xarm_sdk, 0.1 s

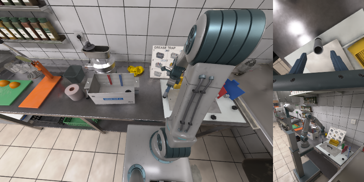R 442 -74 146, 0 0 -100, 88 -47 1, 60. Base. Head 3 54. Camera -4 154 706, 58 3 -81, 5 -100 0
arm.set_servo_cartesian([442.4, -73.6, 146.1, 179.7, 0.1, 62.0])
arm.set_gripper_position(464)
base.move(0.0, 0.0, 0.0)
head.move(2.9, 54.3)

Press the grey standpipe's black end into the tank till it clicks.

arm.set_servo_cartesian([443.4, -73.4, 121.0, 179.6, 0.0, 62.0])
